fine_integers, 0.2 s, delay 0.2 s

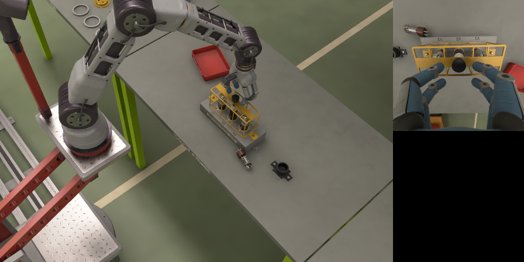R 768 -268 173, 1 0 -100, 0 100 0, 53, tips 18 -34 147, 18 34 147, -18 34 147, -18 -34 147. Base. Camera 8 -904 1388, 37 42 -83, 77 -64 2
76775,-26756,17294,-10,31362,-65,5267,1842,-3426,14657,1842,3441,14656,-1842,3442,14656,-1842,-3444,14656,0,0,0

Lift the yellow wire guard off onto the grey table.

76755,-26705,16443,-20,31260,-102,2223,1842,-1804,14661,1842,1725,14663,-1842,1727,14663,-1842,-1728,14662,1,12,0
